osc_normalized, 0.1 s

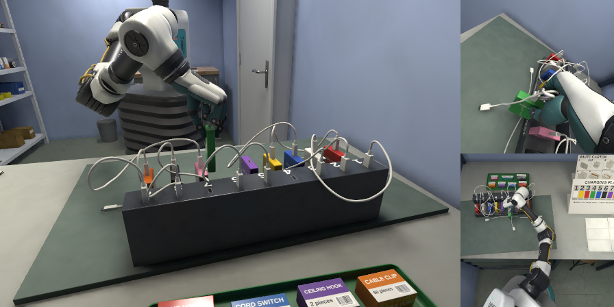R 506 -425 164, -4 5 -100, 78 62 0, 4, tips 15 35 124, 16 63 125, 7 45 63, -10 43 56, -22 42 51. Base. Camera 836 -881 347, -48 79 -39, 86 51 -2

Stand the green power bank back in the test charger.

[0.045, -0.045, 0.004, 0.001, 0.001, 0.023, 1.00, 0.000, 0.000, 0.000, 0.000, 0.000, 0.000, 0.000, 0.000, 0.000, 0.000, 0.000, 0.000, 0.000, 0.000, 0.000, 0.000, 0.000, 0.000]
